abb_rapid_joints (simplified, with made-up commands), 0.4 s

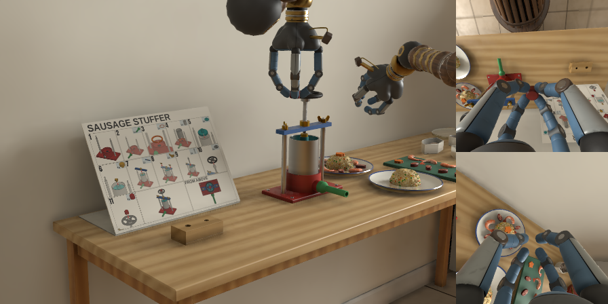R joints 77 -20 -35 109 7 -42 61, 582 -499 248, 70 -37 -61, -41 -91 8, 28, tips 0 -24 179, 24 0 179, 0 24 179, -23 0 179. L joints 34 46 -92 110 48 -103 15, 525 5 344, -1 0 -100, -54 84 1, 20, tips 0 21 178, 20 1 178, 1 -19 178, -20 0 178. Torso joints 661. Base. Camera -421 1428 591, 62 -75 -24, -77 -64 0
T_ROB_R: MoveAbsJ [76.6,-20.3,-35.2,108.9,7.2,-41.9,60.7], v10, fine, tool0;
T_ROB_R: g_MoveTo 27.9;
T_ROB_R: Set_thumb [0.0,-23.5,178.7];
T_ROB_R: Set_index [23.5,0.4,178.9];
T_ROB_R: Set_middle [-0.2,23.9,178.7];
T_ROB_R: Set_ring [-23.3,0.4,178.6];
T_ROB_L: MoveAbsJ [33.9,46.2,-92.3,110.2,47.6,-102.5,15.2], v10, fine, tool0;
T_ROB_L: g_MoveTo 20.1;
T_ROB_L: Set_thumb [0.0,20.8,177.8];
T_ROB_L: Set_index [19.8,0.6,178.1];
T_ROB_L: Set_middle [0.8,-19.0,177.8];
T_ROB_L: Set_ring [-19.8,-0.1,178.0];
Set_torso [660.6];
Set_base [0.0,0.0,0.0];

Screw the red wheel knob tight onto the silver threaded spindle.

T_ROB_R: MoveAbsJ [76.5,-20.3,-35.1,108.8,7.4,-41.8,60.5], v10, fine, tool0;
T_ROB_R: g_MoveTo 27.6;
T_ROB_R: Set_thumb [0.0,-23.3,178.8];
T_ROB_R: Set_middle [-0.2,24.0,178.7];
T_ROB_R: Set_ring [-23.4,0.4,178.6];
T_ROB_L: MoveAbsJ [24.6,46.7,-85.8,104.4,47.7,-102.8,45.9], v150, fine, tool0;
T_ROB_L: g_MoveTo 5.3;
T_ROB_L: Set_thumb [0.0,2.6,167.6];
T_ROB_L: Set_index [-7.8,0.2,160.6];
T_ROB_L: Set_middle [-0.6,7.0,161.4];
T_ROB_L: Set_ring [7.2,0.8,161.9];
Set_base [0.1,-0.1,0.0];
